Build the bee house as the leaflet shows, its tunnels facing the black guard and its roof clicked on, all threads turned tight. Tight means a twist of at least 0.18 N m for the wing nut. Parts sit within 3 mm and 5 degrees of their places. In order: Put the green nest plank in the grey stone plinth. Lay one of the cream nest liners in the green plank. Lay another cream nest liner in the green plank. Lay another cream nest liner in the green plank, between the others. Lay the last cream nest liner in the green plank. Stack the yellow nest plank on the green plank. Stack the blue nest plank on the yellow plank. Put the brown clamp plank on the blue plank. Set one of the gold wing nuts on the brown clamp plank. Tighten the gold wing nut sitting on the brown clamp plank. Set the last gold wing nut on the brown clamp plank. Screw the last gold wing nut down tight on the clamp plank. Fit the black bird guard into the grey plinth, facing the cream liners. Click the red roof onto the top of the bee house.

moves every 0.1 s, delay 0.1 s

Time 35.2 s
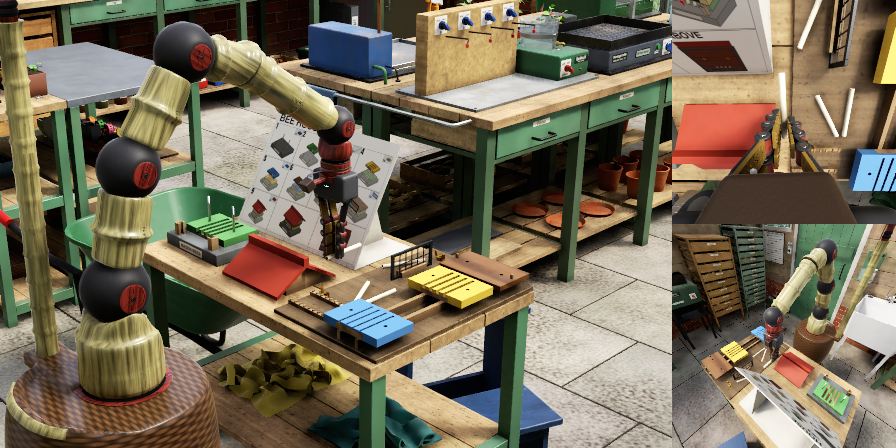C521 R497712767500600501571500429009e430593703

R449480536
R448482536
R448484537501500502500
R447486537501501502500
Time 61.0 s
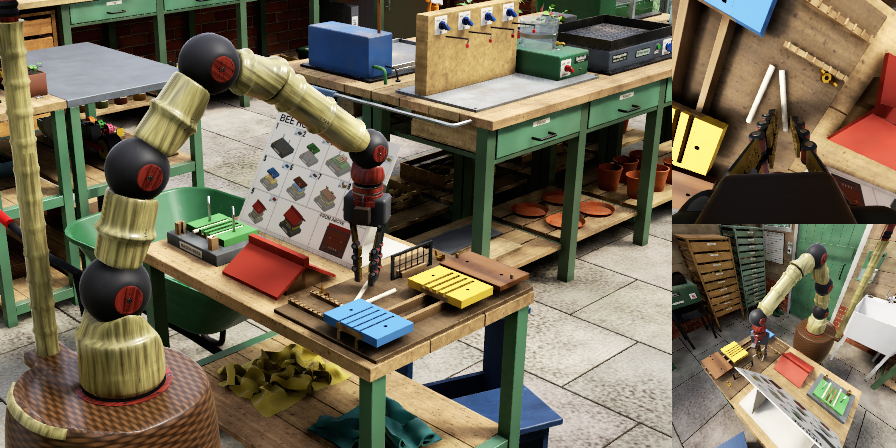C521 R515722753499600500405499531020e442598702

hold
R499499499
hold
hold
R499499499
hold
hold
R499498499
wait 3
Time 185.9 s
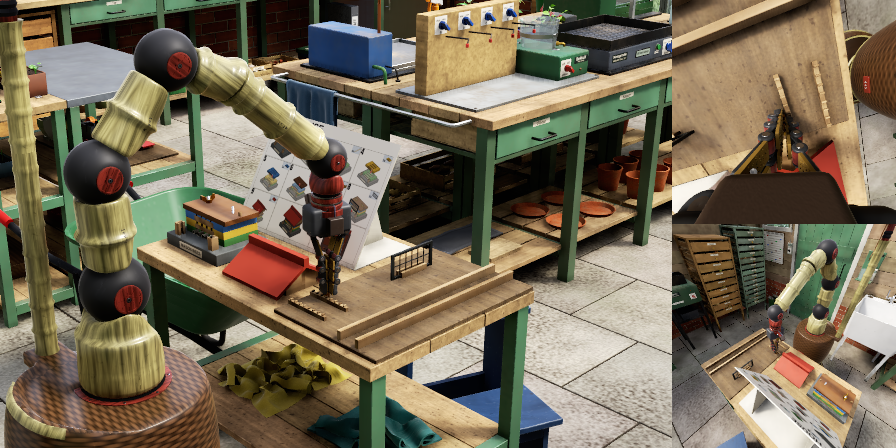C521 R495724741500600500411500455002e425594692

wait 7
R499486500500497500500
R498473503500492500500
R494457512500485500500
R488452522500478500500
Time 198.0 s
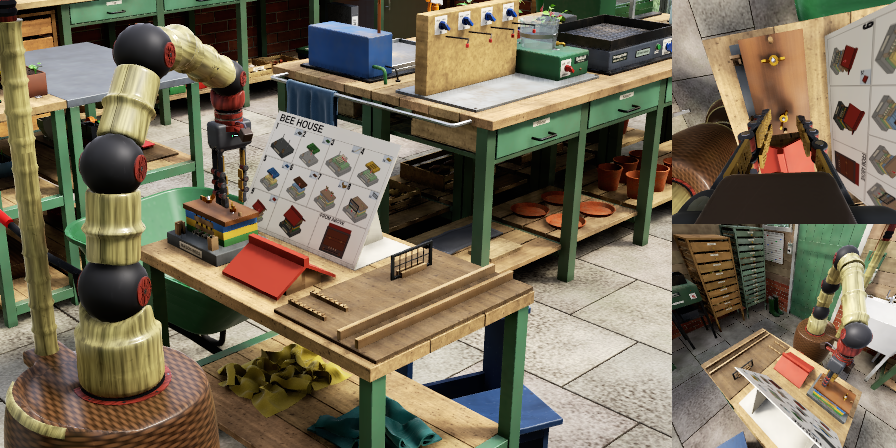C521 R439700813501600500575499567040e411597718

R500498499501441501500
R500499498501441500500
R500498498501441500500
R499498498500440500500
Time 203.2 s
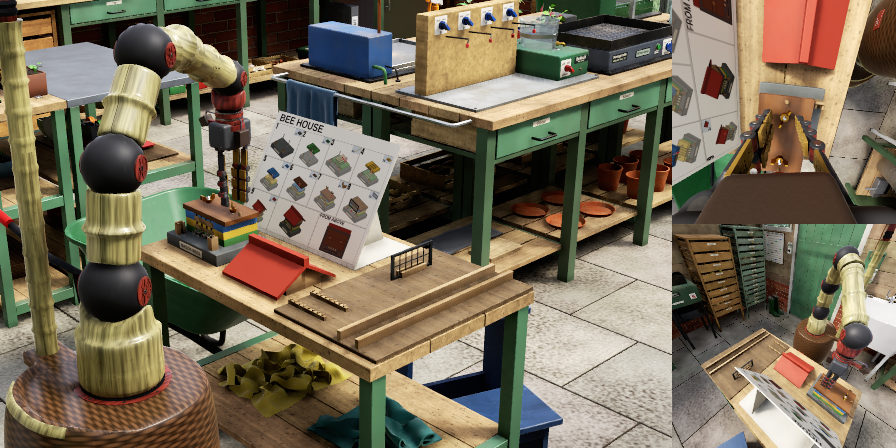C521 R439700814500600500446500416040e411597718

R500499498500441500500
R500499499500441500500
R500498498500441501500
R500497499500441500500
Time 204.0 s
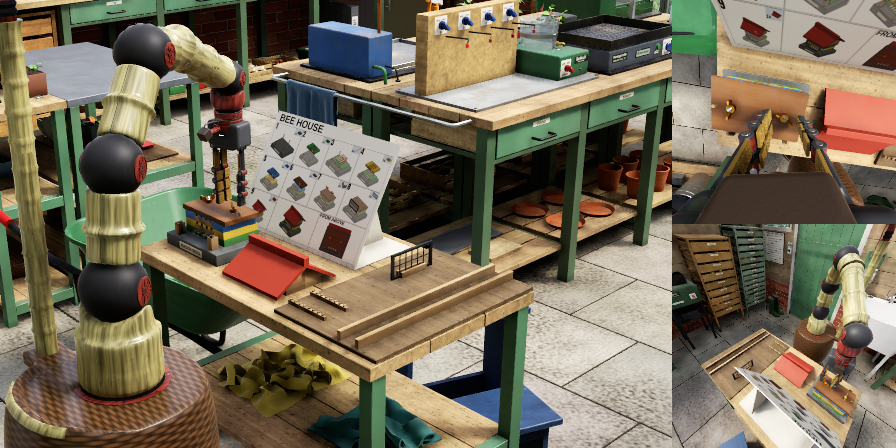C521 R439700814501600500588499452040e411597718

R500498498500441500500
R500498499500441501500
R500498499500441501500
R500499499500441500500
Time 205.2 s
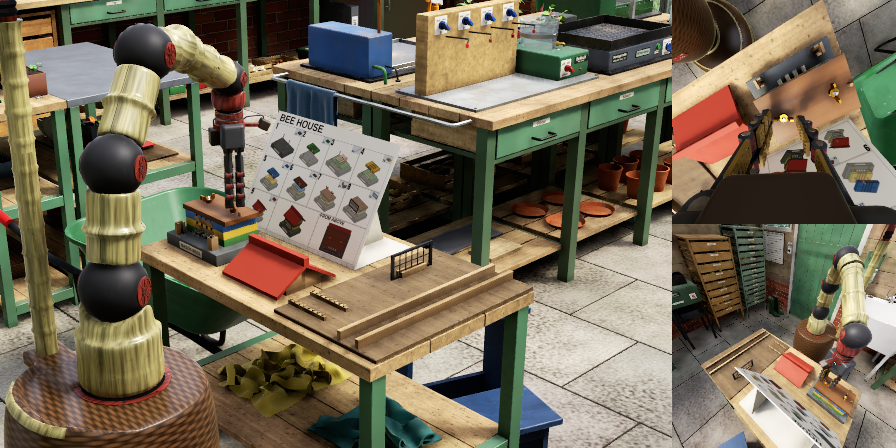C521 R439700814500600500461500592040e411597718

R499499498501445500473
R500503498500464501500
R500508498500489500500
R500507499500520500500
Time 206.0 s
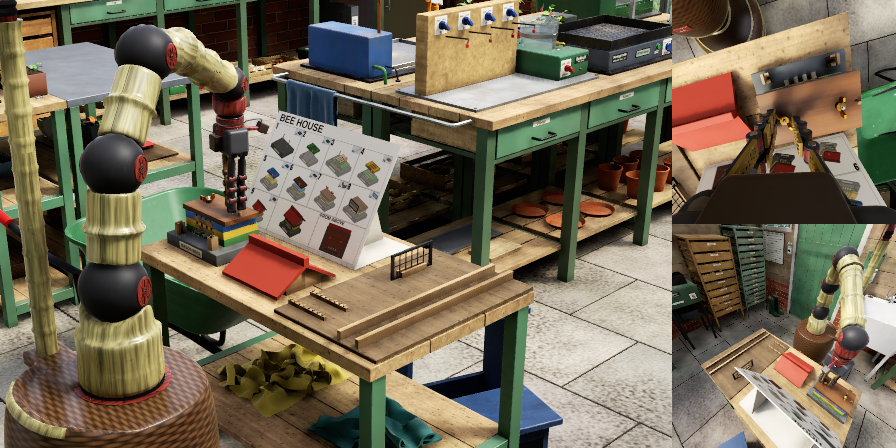C521 R439703813499600500458500591021e412597719

R500497501500560499500
R500498500500560499500
R501498499501559500500
R501498499501559500500
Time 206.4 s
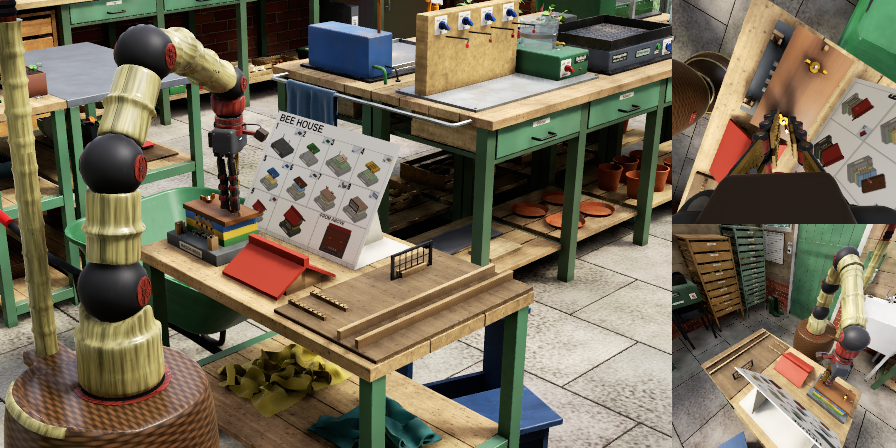C521 R439703813500600500539500592013e412597719

R500498499500559500500
R500497499500559499500
R500497499500559499500
R500498499500560500500
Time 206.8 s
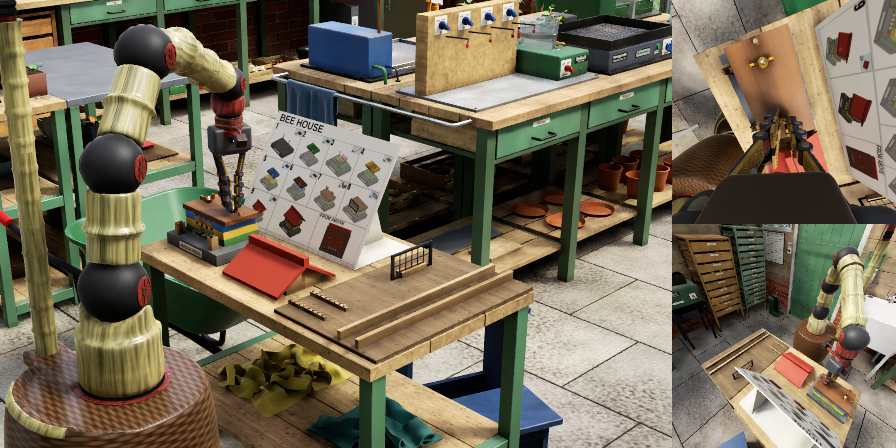C521 R439703813501600500594499535013e411597718

R501498499500560500500
R501498499500559500500
R500498498500559499500
R500498498500559500500
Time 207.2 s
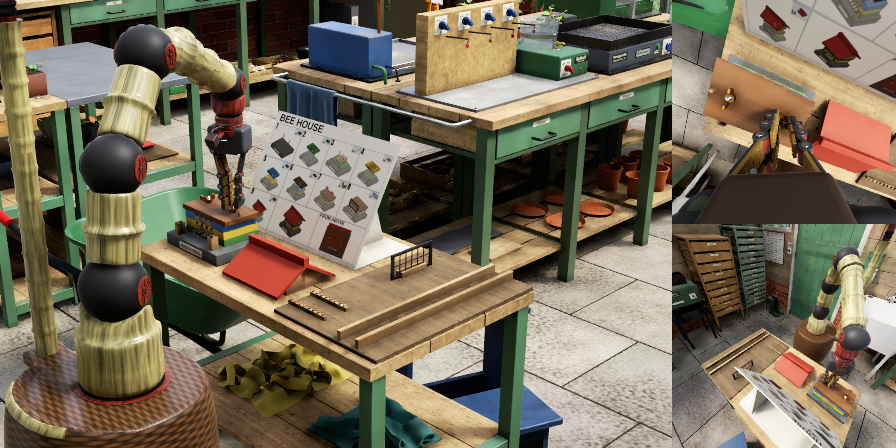C521 R439702814500600500589500455013e412597719

R500498498500559500500
R500498498500559500500
R500498498500560499500
R500498498500560500500
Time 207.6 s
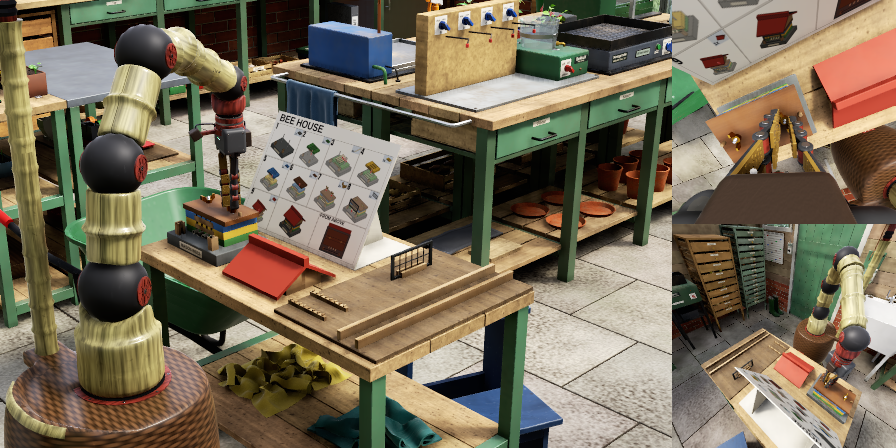C521 R439702814500600500528500404013e412597719

R499498498500559500500
R499498498500559500500
R499498498500559500500
R499498498500560500500
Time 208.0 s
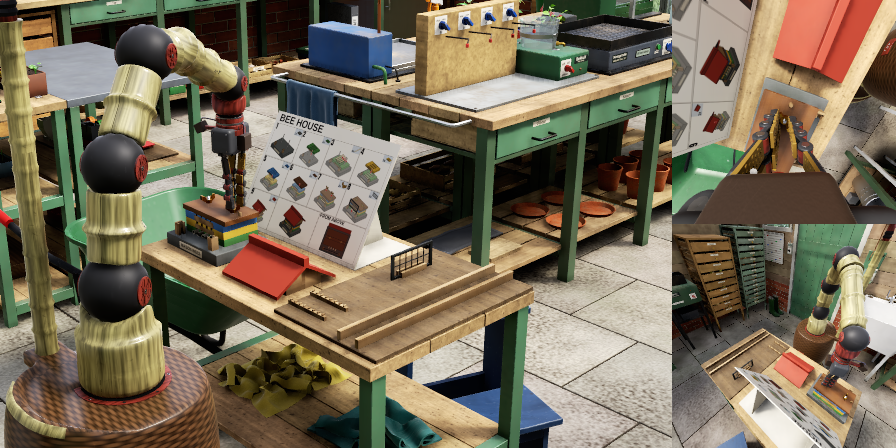C521 R439702814500600500448500414013e412597719

R499498498500559500500
R499498498500559500500
R499498499500556500500
R499498499500537500500
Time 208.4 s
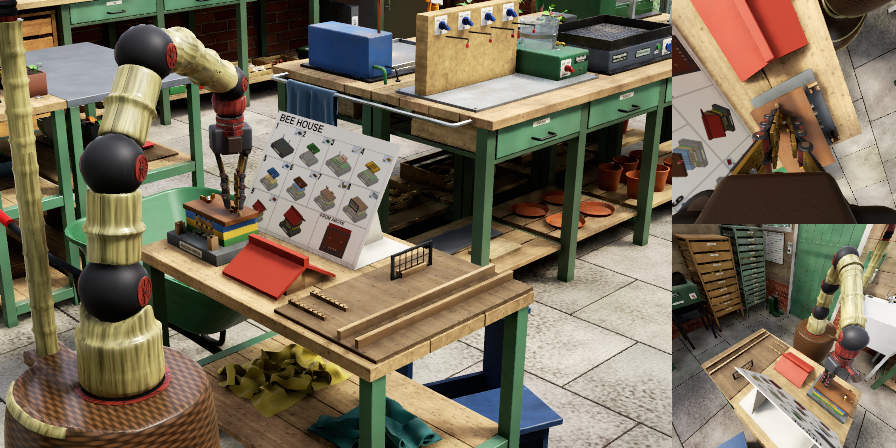C521 R439702813500600500402500480013e412597718

R499498499500515500500
hold
hold
hold
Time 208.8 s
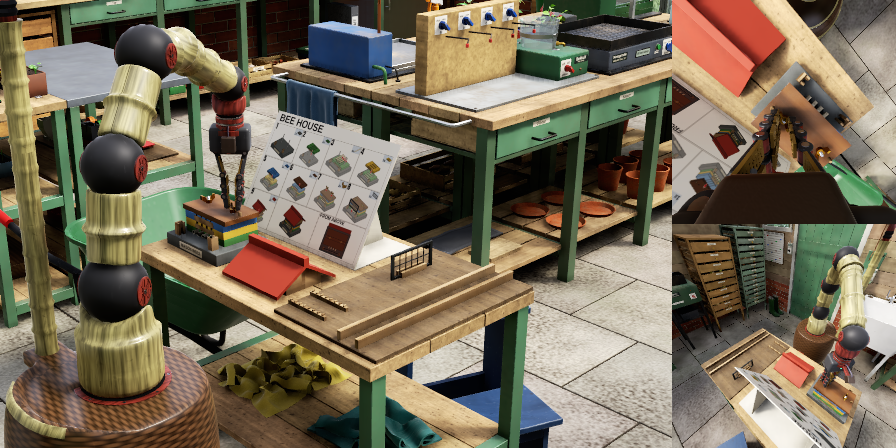C521 R439702813500600500400500502013e412597718

R500493499500500500527
R500488499500496500500
R500489499500477500500
R500495499500456500500
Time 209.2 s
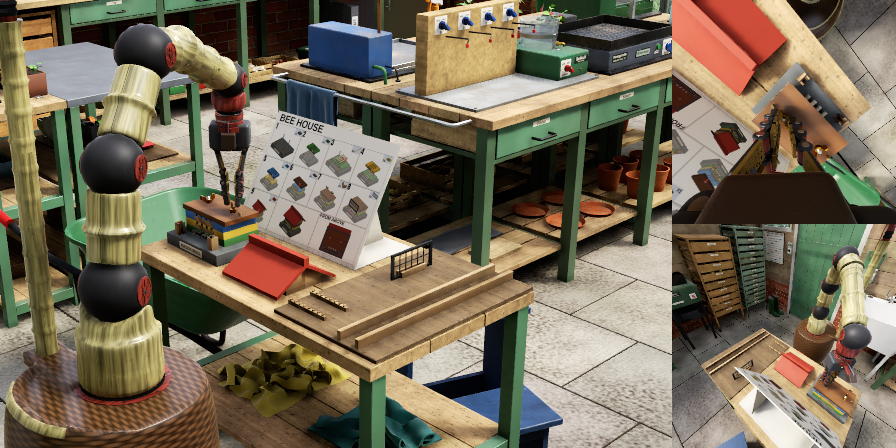C521 R439700813500600500400500498013e411597718

R500499499500444500500
R500499499500441501500
R500498498500441501500
R500498498501441500500
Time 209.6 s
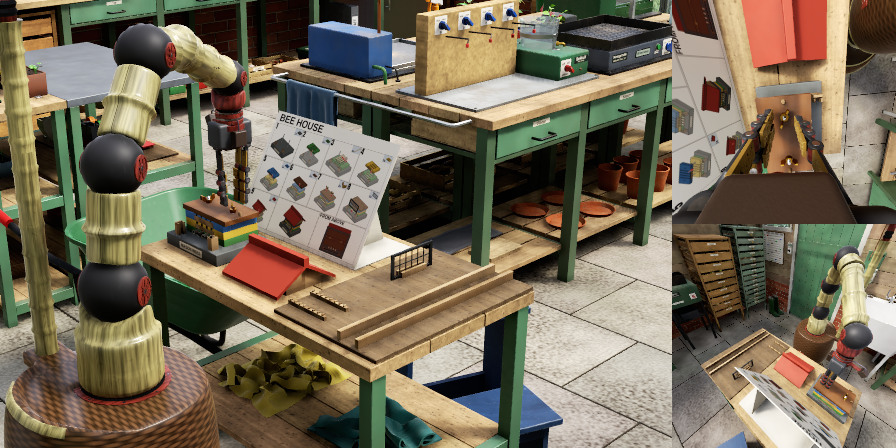C521 R439700814500600499429499429038e411597718

R500498498501441500500
R499498498500441500500
R500498499500441500500
R500499499500441500500
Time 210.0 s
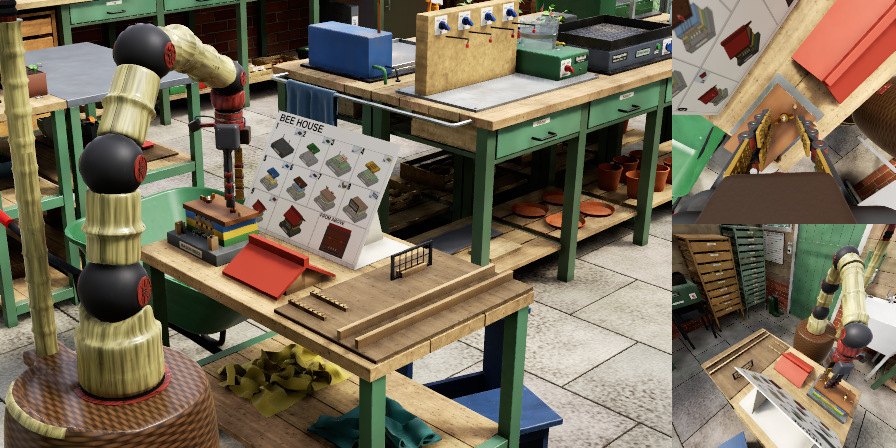C521 R439700813500600500504500400040e411597718

R500499498500441500500
R500498498500441500500
R500498499500440500500
R500498499500441500500
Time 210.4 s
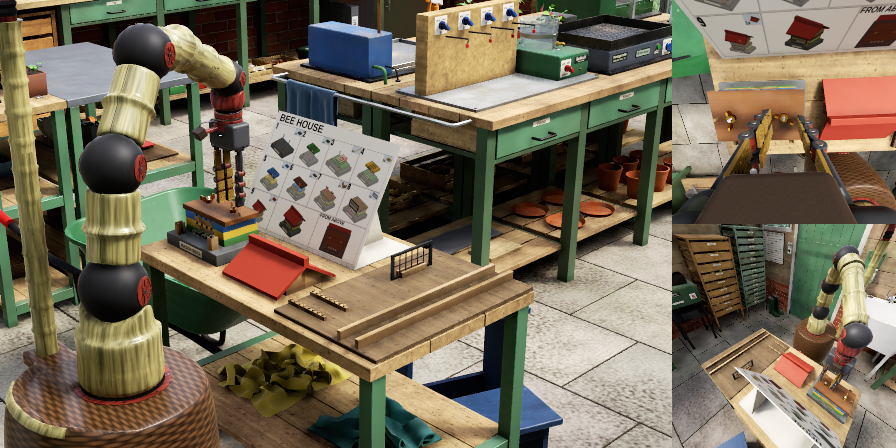C521 R439700813501600500576500435040e411597718

R500498499500441501500
R500498498500441501500
R500498499500441500500
R499498499501441500500
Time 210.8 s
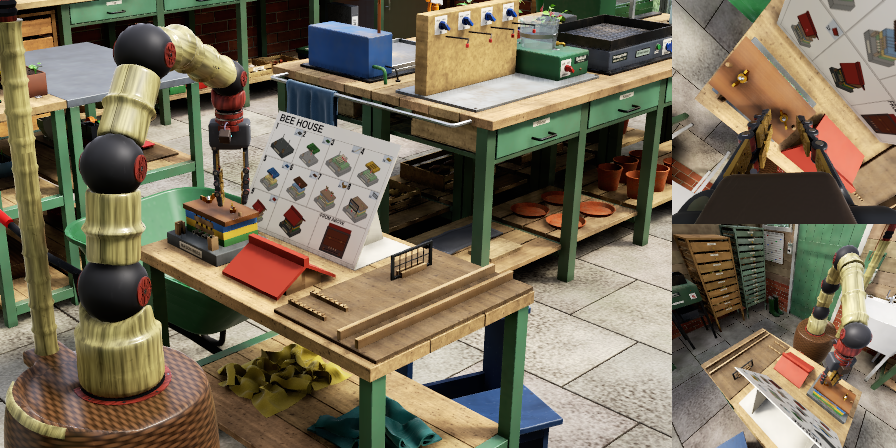C521 R439700813500600500599500511040e411597718

R499498499501441500500
R500498498500441500500
R500498498500441500500
R500498499500441500500
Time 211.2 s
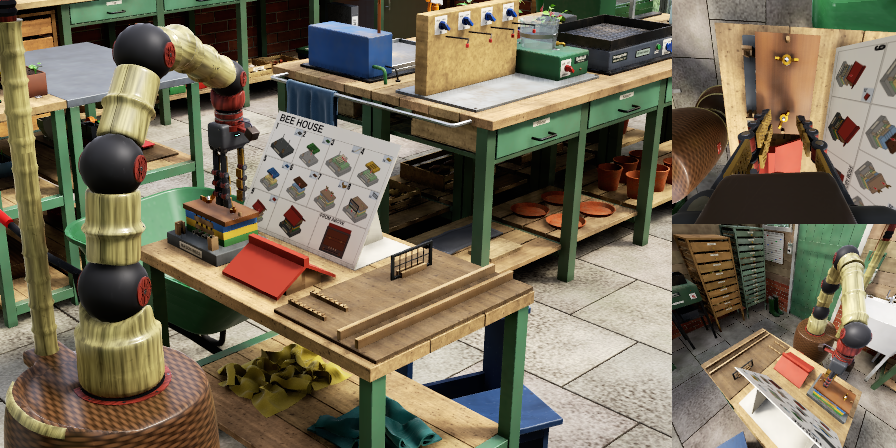C521 R439700813500600501559499580040e411597717

R500499499500441500500
R500499498500441500500
R500498498500441500500
R500498498501441501500
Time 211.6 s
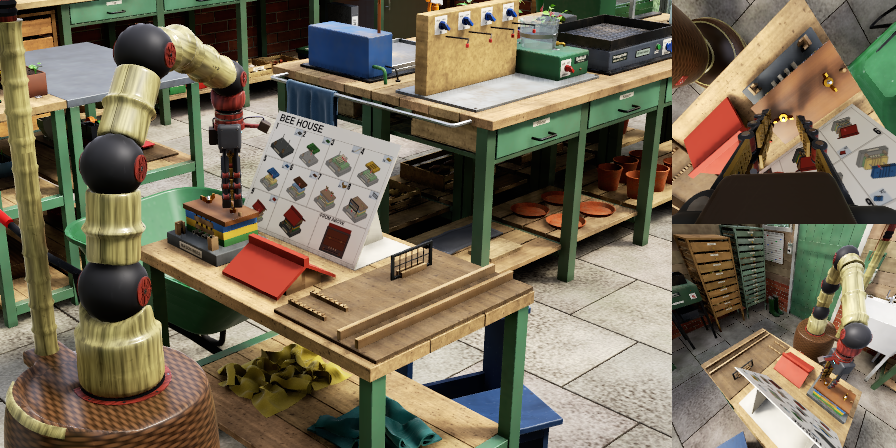C521 R439700813500600500481500598040e411597718

R500498499501441501500
R500499499500444500472
R500503499500463500500
R499508498500489500500
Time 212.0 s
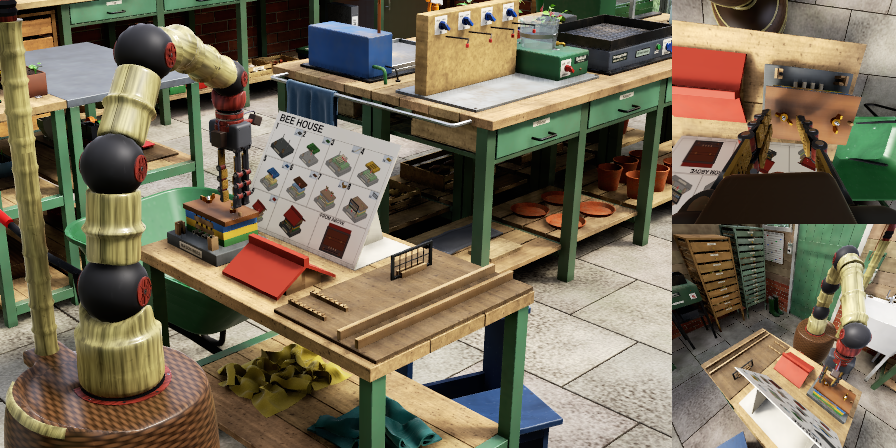C521 R439700814500600500417500556040e411597718

R500507498500521500500
R500501498500544500500
R500497499501556500500
R499497500501559499500
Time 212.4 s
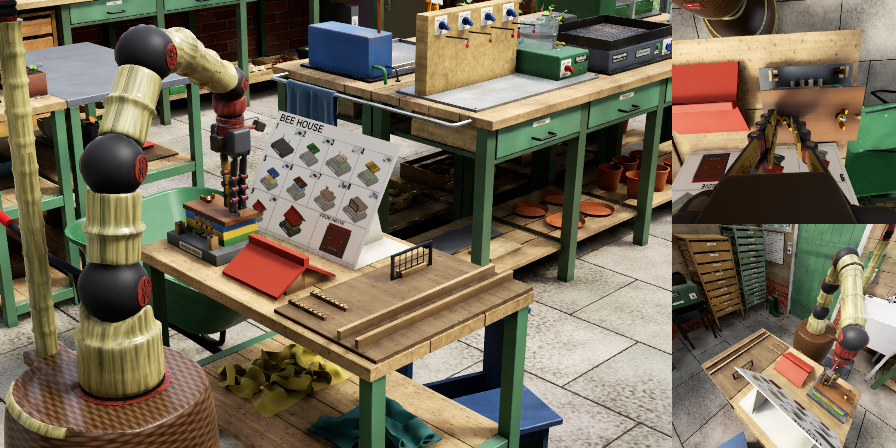C521 R439703813499600500441500580018e412597719

R500497501500560499500
R500497500500560500500
R500497500500560500500
R500497499500560500500
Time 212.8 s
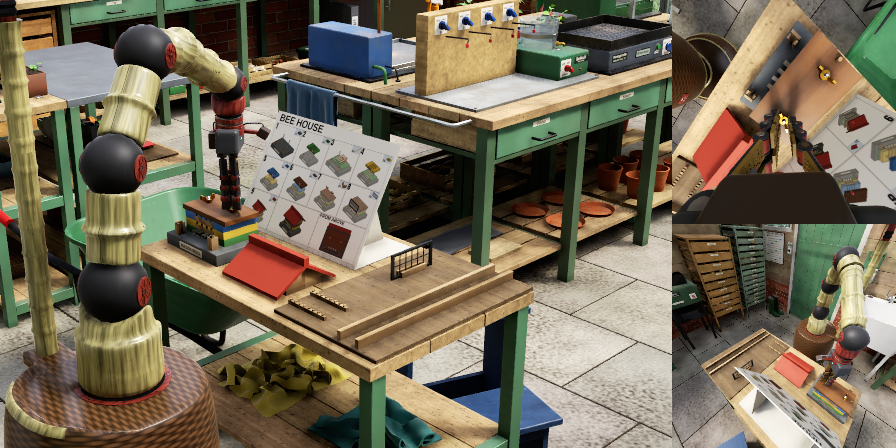C521 R439703813500600500519500598013e412597719

R500497499500559499500
R500498499500559499500
R500498499501559499500
R500498499501560500500
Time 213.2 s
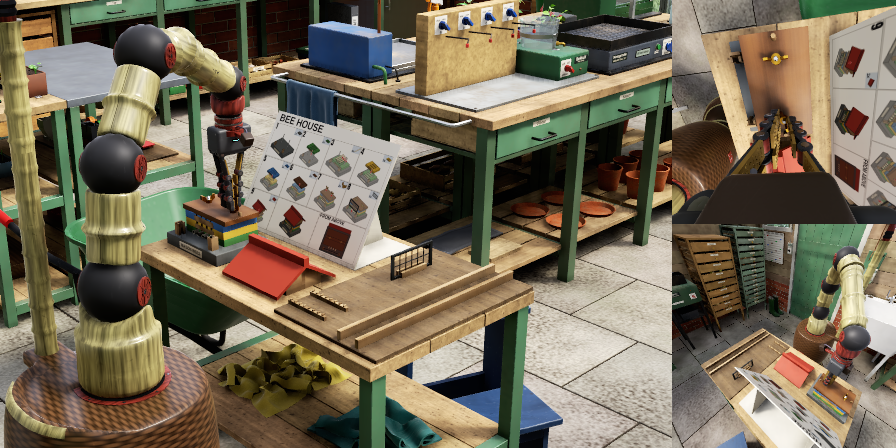C521 R439702813501600500585499553013e411597718

R500498499500560500500
R501498499500559500500
R501498499500559500500
R500498498500559500500
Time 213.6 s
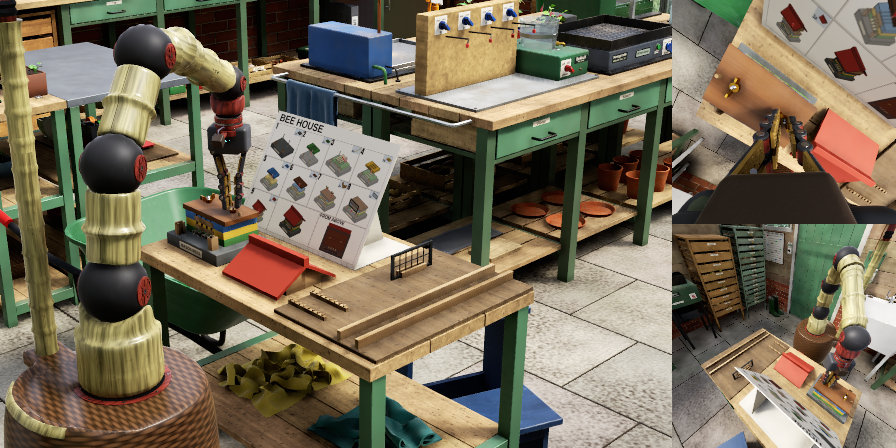C521 R439702814501600500596500474013e411597719

R500498498500560500500
R500498498500559499500
R500498498500559499500
R500498498500559500500
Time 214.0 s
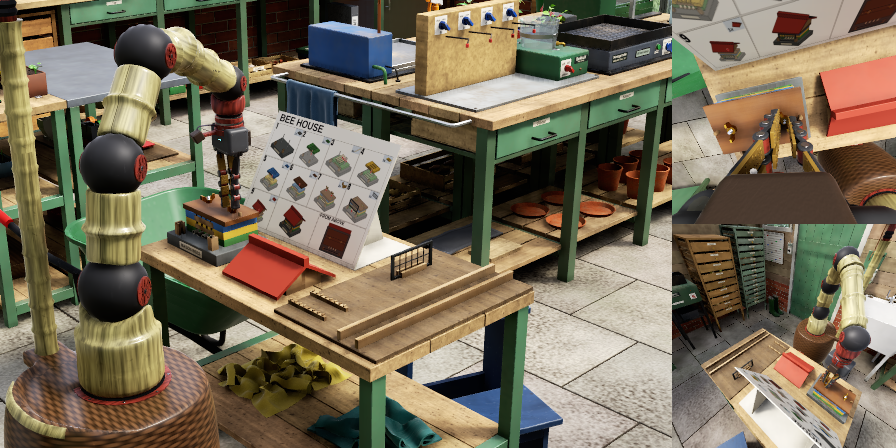C521 R439702814501600500546500411013e411597719

R500498498500560500500
R500498498500560500500
R499498498500559500500
R499498498500559500500
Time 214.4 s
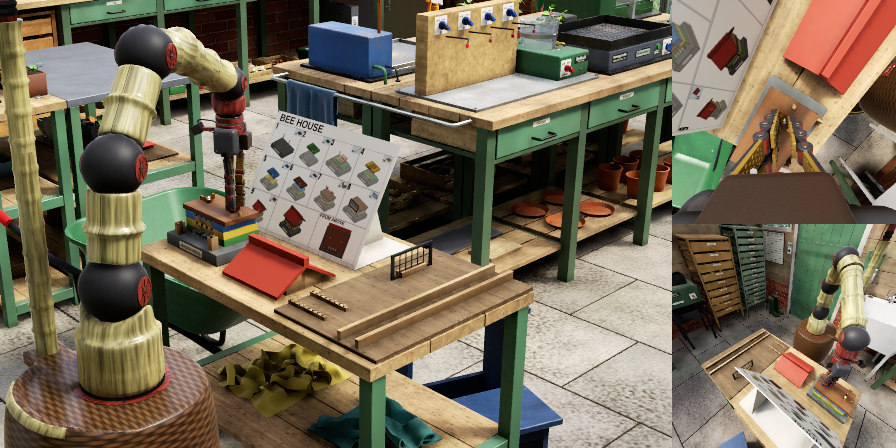C521 R439702814500600500466500406013e412598719

R499498498500559500500
R499498498500559500500
R499498498500559500500
R499498499500556500500
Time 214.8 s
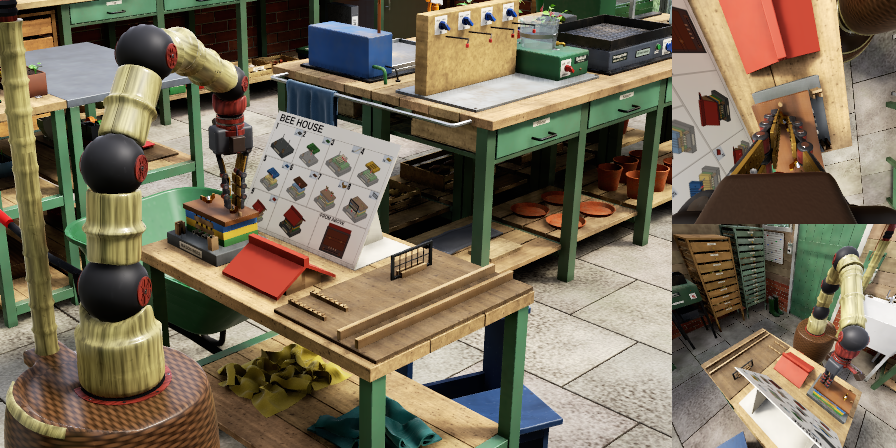C521 R439702813499600500408500461013e412597719

R499498499500537500500
hold
hold
R499498499500500500500
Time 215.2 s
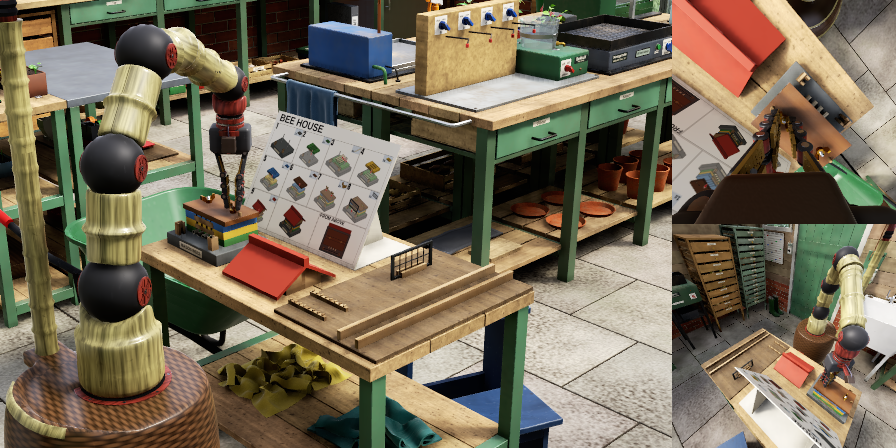C521 R439702813499600500400499503013e412597718

hold
hold
R500493499500500500527
R500488499500496500500
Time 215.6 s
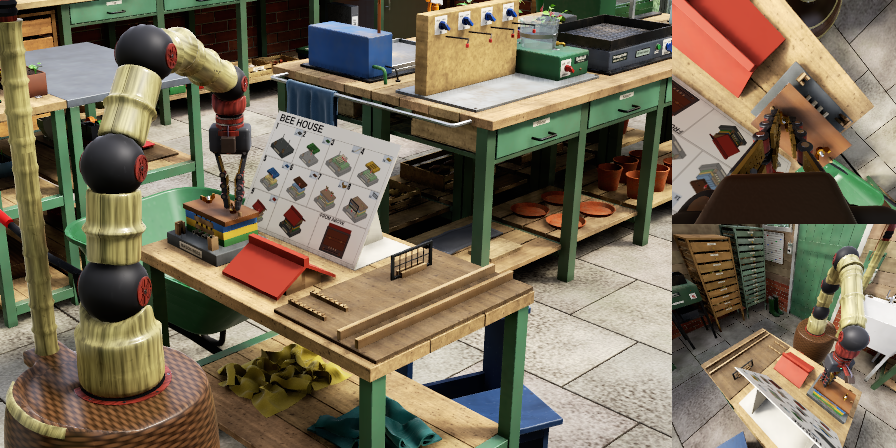C521 R439702813500600500400500503013e412597719

R500489499501477500500
R500495499501456500500
R500499498500443500500
R500499499500441500500
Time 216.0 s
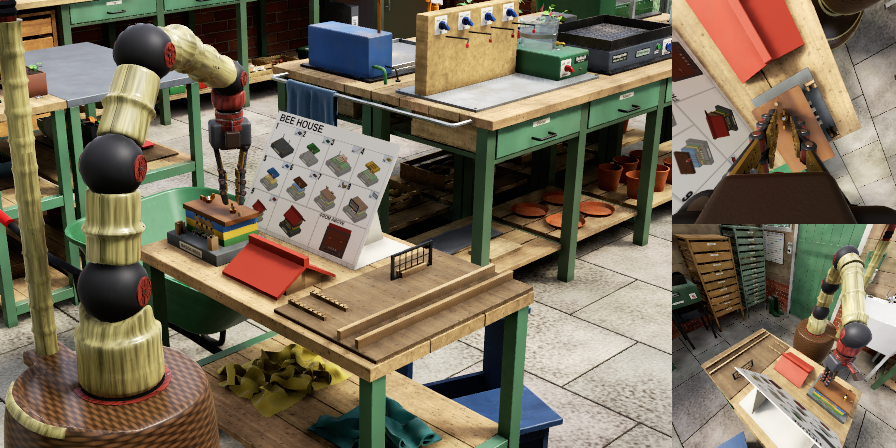C521 R439700813500600500407500464024e411597718

R500498499500441500500
R500498498500441500500
R500498498500441500500
R499498498500441501500
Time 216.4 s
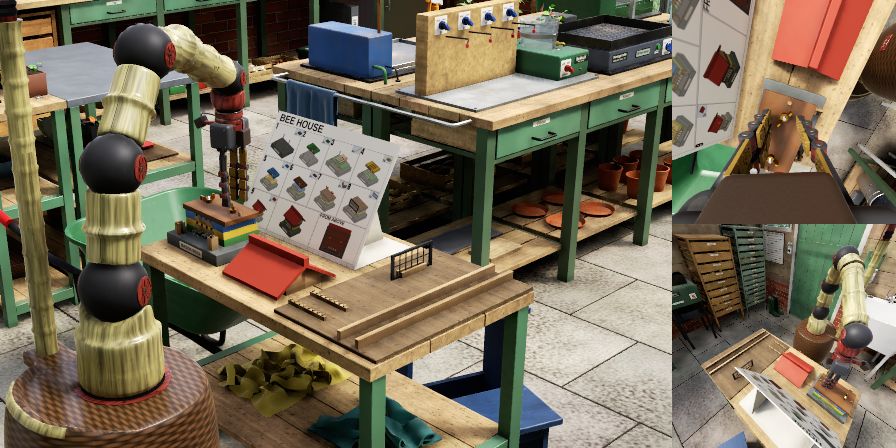C521 R439700813500600500463500407040e411597718

R500498499500441501500
R500498499500441500500
R500499499500441500500
R499498498500440500500
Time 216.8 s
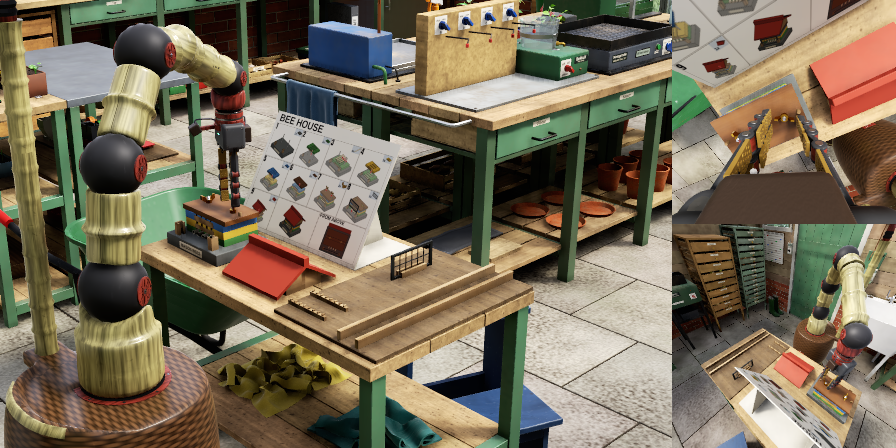C521 R439700814500600500543500410040e411597718

R500498498500440500500
R500498498501441500500
R500499499500441501500
R500498499500441500500
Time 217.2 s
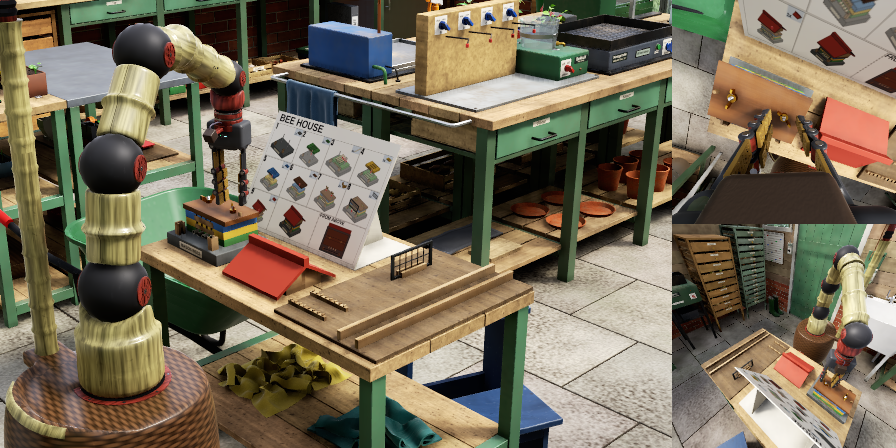C521 R439700813501600501595500470040e411597718

R500498499500441500500
R500498498501441500500
R500498498500441500500
R500498499500441500500
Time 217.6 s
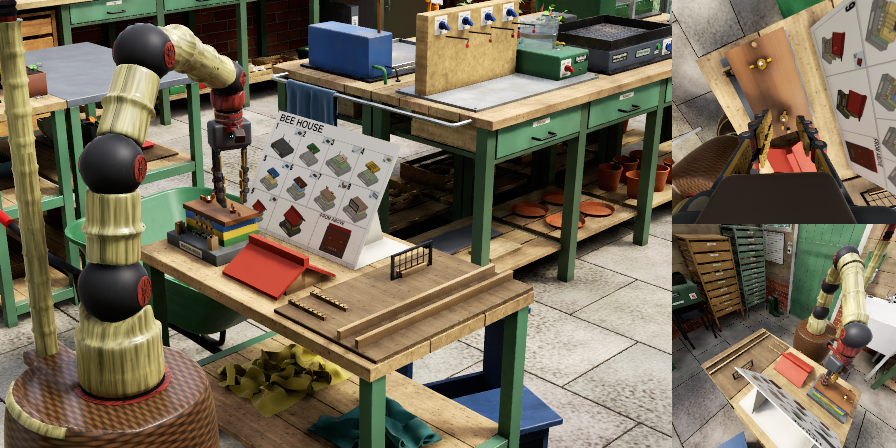C521 R439700813500600501587499550040e411597717

R500498499500441500500
R500499499500441501500
R500498498500441500500
R500498499501441500500
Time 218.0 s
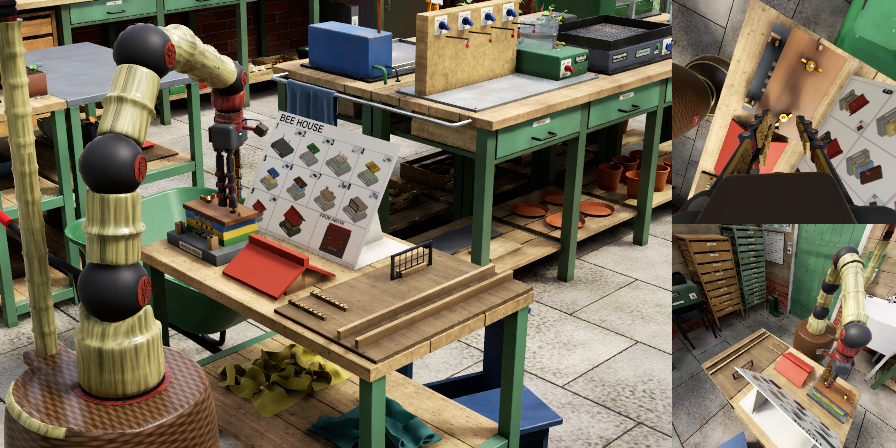C521 R439700813500600500522500597040e411597718

R499498499501441500500
R499498498500441500500
R500498498500441500500
R500499499500445500473
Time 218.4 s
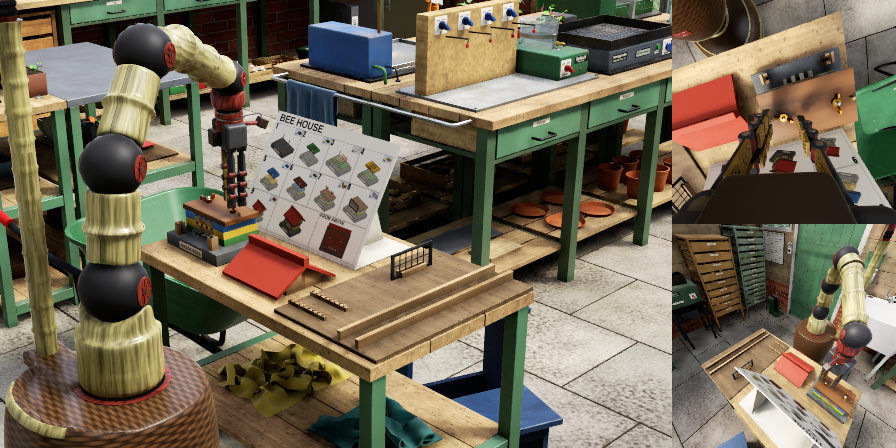C521 R439700813500600500444500583040e411597718

R500504499500464501500
R500508498500488500500
R500507498500520500500
R500501498500544500500
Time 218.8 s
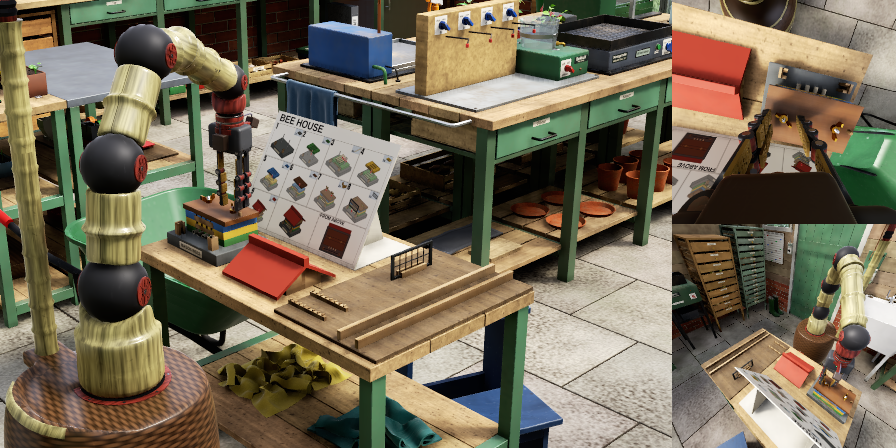C521 R439702813500600500417500555039e412597719

R500497499500557500500
R500497499500559499500
R500497499500559499500
R500497501501559499500
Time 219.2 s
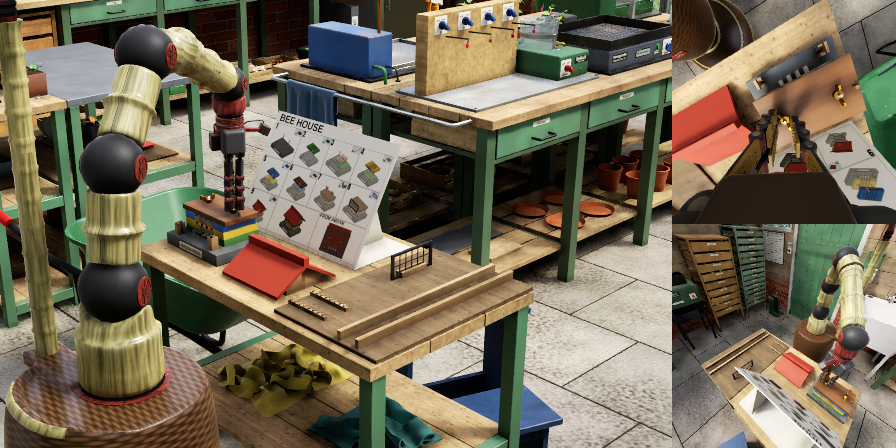C521 R439703813500600500479500598015e412597719

R500498500501559500500
R500498499500559500500
R500498499500559500500
R500498500500560499500
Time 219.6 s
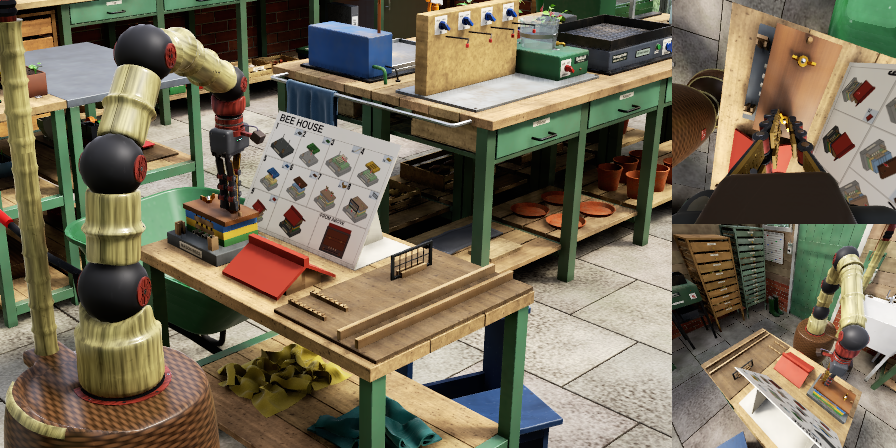C521 R439703813500600500557500582013e412597718

R500498499500560499500
R500498499500559500500
R501498499500559500500
R501498499500555500500
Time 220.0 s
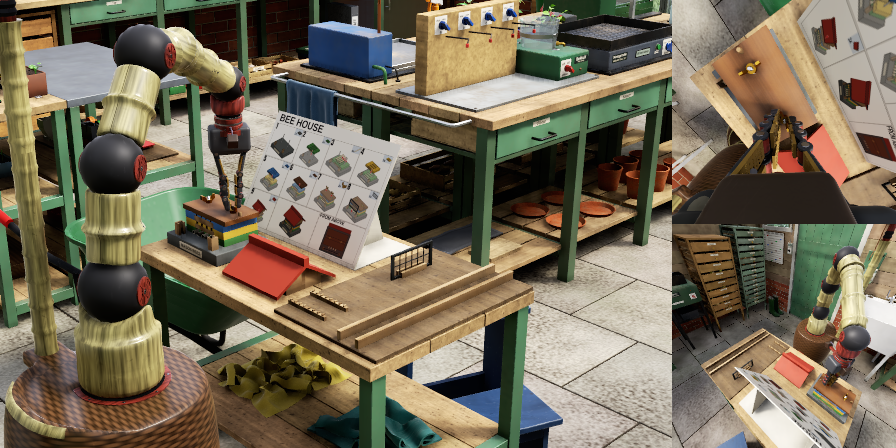C521 R439703813500600500599500514013e411597718

R500498499500537500500
R500499498
hold
hold
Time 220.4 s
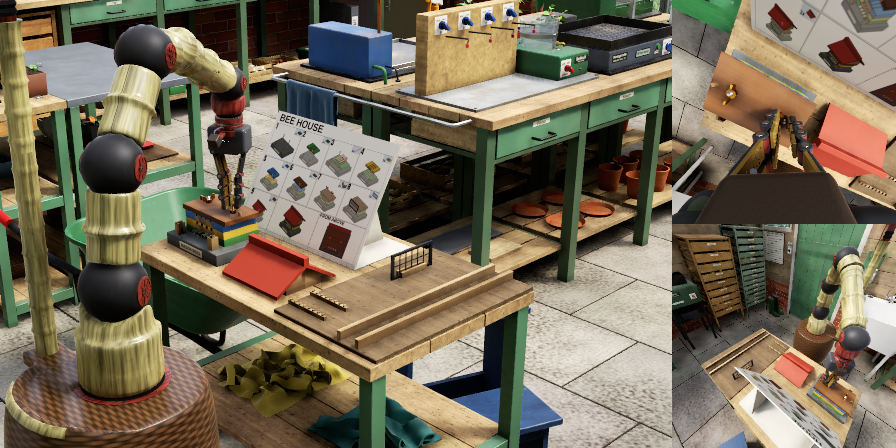C521 R439703814500600500596500471013e412597719

R500499498500500499487
hold
hold
hold
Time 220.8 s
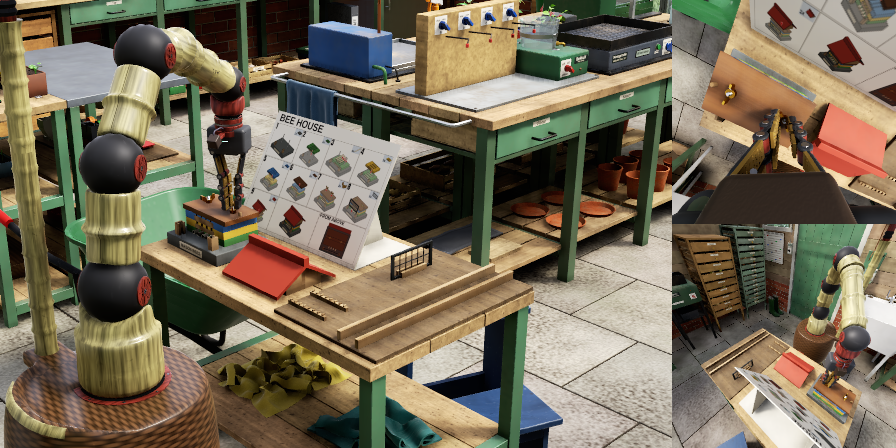C521 R439703813501600500596499472013e411597719

hold
hold
hold
hold
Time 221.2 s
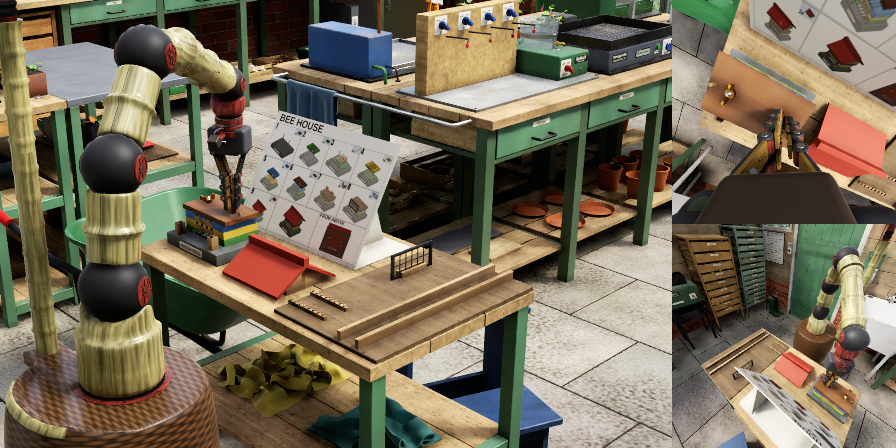C521 R439703813501600500596499472004e411597719

hold
hold
hold
hold
R499497499501507501500
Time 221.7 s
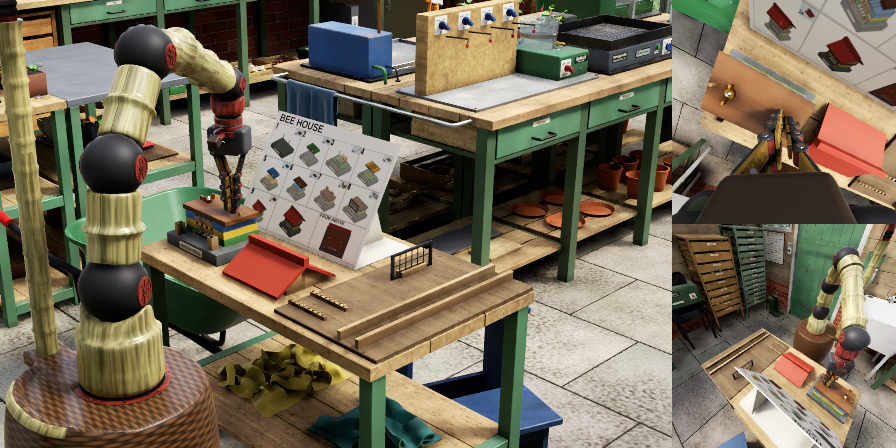C521 R439703813501600500596499472004e411597719

R499497499501515501500
R499497499500520500500
R499497499500520500500
R499497499500520500500
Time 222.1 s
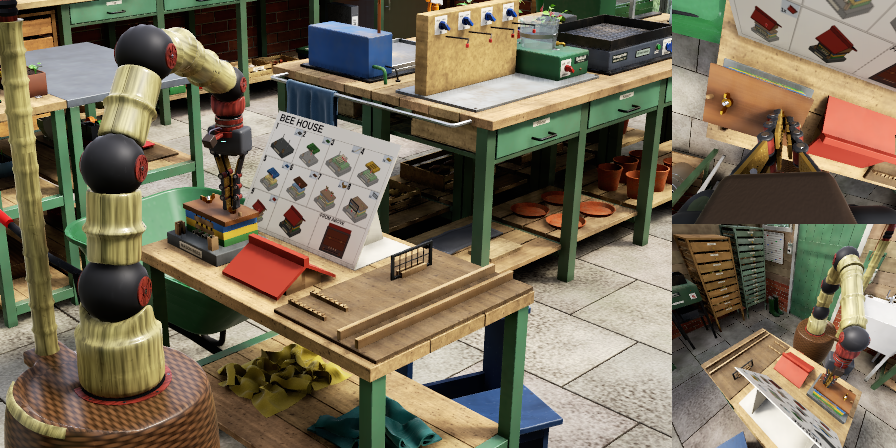C521 R439703813501600500588499453004e411597719

R499497499501520501500
R499497499501520500500
R499497499501520500500
R499497499500516500500
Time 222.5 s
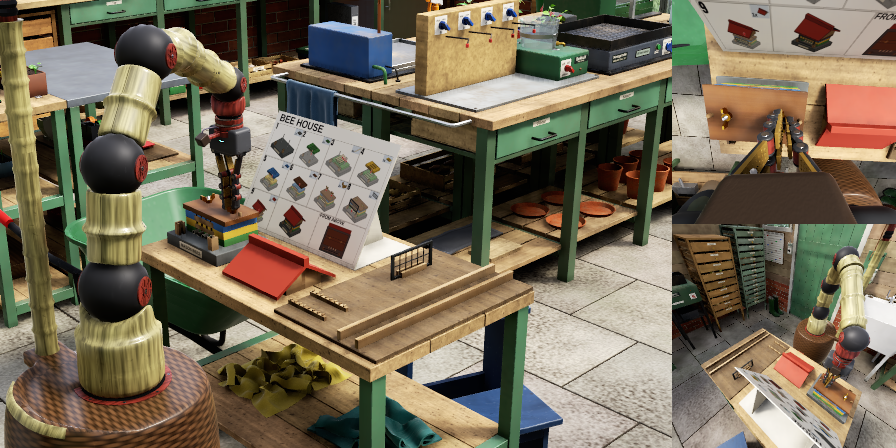C521 R439703813501600500573499432004e411597719

R499497499500511500500
R499497499501508500500
R499497499501508501500
R499497499501508501500
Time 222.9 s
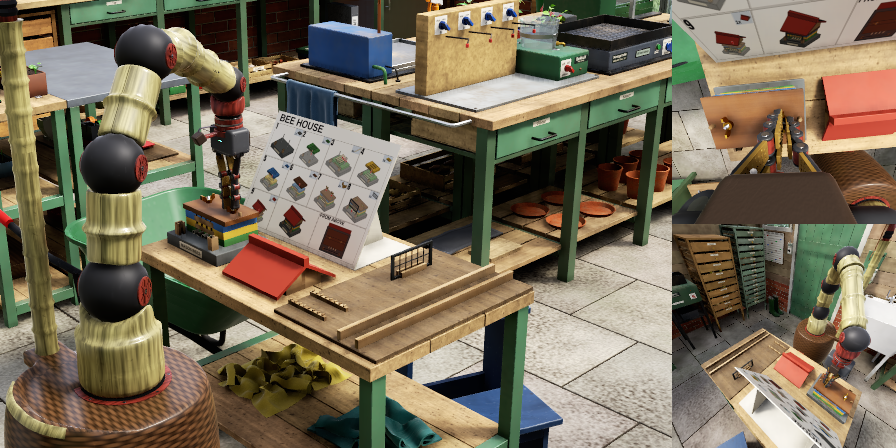C521 R439703813501600500563499422004e411598719

R499497499500508500500
R499497499500508500500
R499497499500507500500
R499497499501507500500
